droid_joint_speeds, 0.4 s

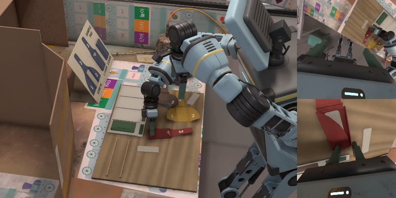R joints 81 51 -95 92 92 -50 -143, 458 -233 799, 2 40 -92, 3 92 40, 37. L joints 145 17 -93 77 -54 106 -116, 432 69 1326, 0 0 -100, 0 -100 0, 110. Torso joints 483. Base. Camera 735 1190 2251, -13 -75 -65, -99 16 3

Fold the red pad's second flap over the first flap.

[-0.08, 0.06, 0.08, -0.05, 0.21, 0.05, -0.25, 0.72, 0.00, 0.00, 0.00, 0.00, 0.00, 0.00, 0.00, 0.00, 0.000, 0.000, 0.000, 0.000]
